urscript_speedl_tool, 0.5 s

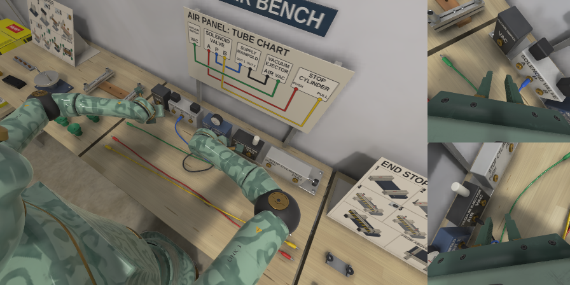R 109 686 355, 57 81 16, 9 13 -99, 28. L -230 700 585, 0 80 60, 99 -9 11, 28. Base. Camera 811, 3 85 53, 100 -4 0

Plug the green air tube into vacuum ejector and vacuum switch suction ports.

speedl(in_tool([0.134, 0.174, 0.078, -0.64, 0.09, 0.74]), a=5) # right
rq_move(191) # right
speedl(in_tool([0.013, -0.108, 0.001, 0.51, 0.05, -0.58]), a=5) # left
rq_move(190) # left
set_base([0.000, 0.000, 0.000])
